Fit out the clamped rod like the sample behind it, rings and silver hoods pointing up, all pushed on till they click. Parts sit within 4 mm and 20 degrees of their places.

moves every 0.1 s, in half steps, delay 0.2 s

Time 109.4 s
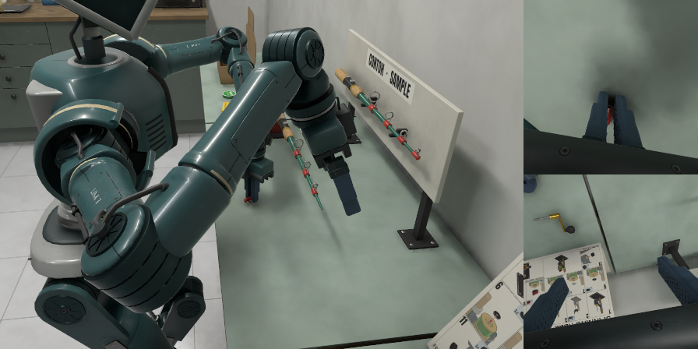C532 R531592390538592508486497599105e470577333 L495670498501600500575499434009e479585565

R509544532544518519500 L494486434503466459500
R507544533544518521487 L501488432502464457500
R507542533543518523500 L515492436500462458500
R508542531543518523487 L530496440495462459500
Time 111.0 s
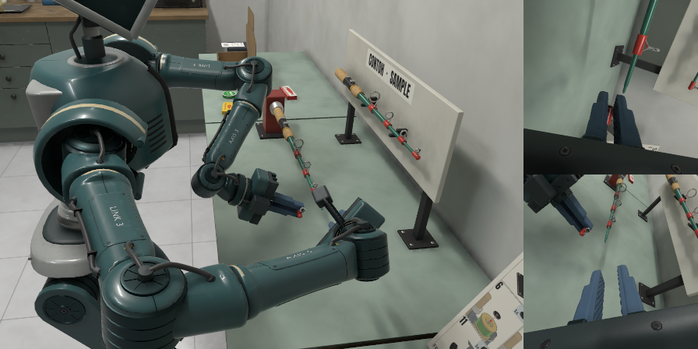C532 R537627417500540592565430530018e471593332 L526645450592536512535407507009e497591506

R504552551532500532500 L534500504510486465500e486554475
R501560563524498524500 L518500516506492479500e494530498
R495550559513498514500 L508502515e499512504
R494536542 L502504507502500499500
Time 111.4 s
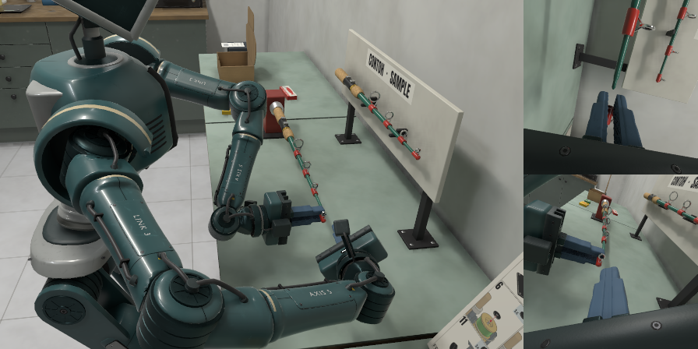C532 R539637425494513599583445513000e479603339 L536645447596503527503400502009e493602494

R498518522
L500500500500500500500
R500500500
hold
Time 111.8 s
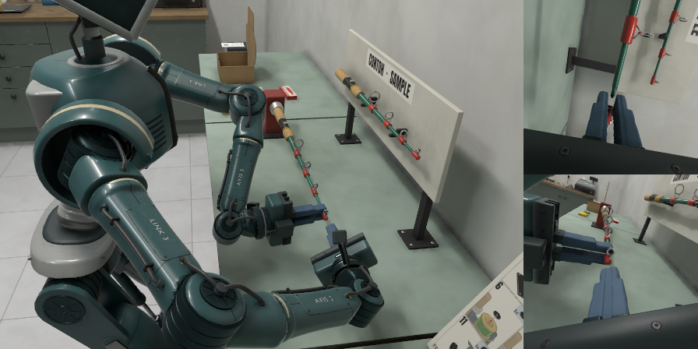C532 R538645435492507599586450510000e484610344 L537645449596499528499400500009e493603495

hold
hold
R499500510 L499500502499500504500
R498500522 L498500506500500508500e504506522
R496498528 L500500508499500512500e505506526
